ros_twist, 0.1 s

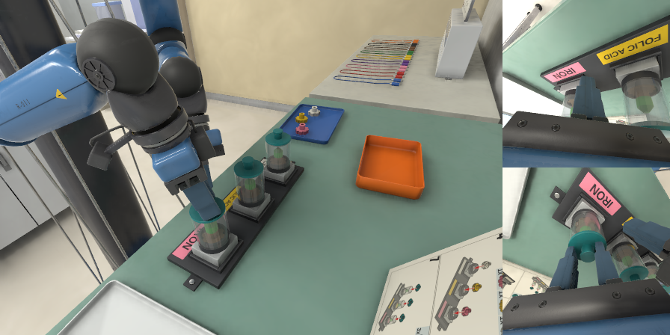R 376 -141 127, 18 16 -97, -67 75 0, 29. L 324 -69 65, 29 -35 -89, 77 64 0, 0. Base. Camera 574 -387 403, -35 74 -58, 92 39 -7

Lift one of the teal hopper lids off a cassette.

right_twist: {linear: {x: 0.000, y: 0.000, z: 0.000}, angular: {x: 0.00, y: 0.00, z: 0.00}}
right_gripper: {position: 0.000}
left_twist: {linear: {x: 0.000, y: 0.000, z: 0.000}, angular: {x: 0.00, y: 0.00, z: 0.00}}
left_gripper: {position: 0.000}
cmd_vel: {linear: {x: 0.000, y: 0.000}, angular: {z: 0.00}}
